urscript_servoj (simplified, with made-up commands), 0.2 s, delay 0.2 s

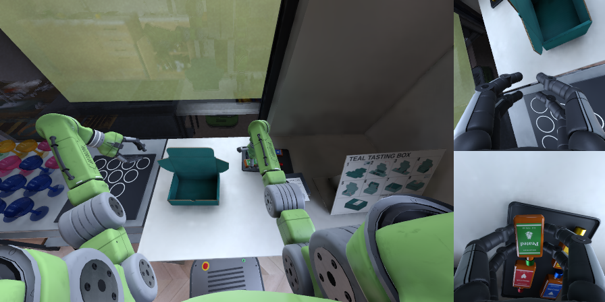R joints 1 2 65 31 41 -120 38, 565 -203 792, 0 0 -100, 100 3 0, 43, tips 18 -30 146, 18 30 146, -18 30 146, -18 -30 146. L joints 31 6 83 22 91 -143 8, 555 326 970, 22 -48 -85, -81 39 -43, 22, tips 19 19 147, 18 -19 147, -18 -19 147, -18 19 146. Torso joints 658. Base. Head -7 52. Camera 110 -8 1498, 61 -7 -79, -12 -99 0
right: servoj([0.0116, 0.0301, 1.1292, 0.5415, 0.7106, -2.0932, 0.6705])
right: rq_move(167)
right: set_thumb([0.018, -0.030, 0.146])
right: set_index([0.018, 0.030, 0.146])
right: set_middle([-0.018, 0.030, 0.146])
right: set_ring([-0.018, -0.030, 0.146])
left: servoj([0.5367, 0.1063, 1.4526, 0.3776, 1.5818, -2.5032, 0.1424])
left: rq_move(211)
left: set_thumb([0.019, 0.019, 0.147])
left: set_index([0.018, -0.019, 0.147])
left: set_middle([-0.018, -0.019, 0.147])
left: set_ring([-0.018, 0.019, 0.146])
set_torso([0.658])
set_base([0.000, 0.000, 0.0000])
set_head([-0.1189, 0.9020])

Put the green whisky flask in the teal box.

right: servoj([0.0050, -0.2262, 1.4340, 0.6467, 0.8748, -2.3516, 0.5238])
right: rq_move(198)
right: set_thumb([0.018, -0.017, 0.143])
right: set_index([0.018, 0.009, 0.141])
right: set_middle([-0.018, 0.010, 0.141])
right: set_ring([-0.018, -0.011, 0.141])
left: servoj([0.5369, 0.1050, 1.4540, 0.3779, 1.5821, -2.5035, 0.1427])
left: set_thumb([0.019, 0.018, 0.147])
left: set_index([0.018, -0.019, 0.146])
left: set_middle([-0.018, -0.018, 0.147])
set_base([0.000, 0.000, -0.0003])
set_head([-0.1173, 0.9015])
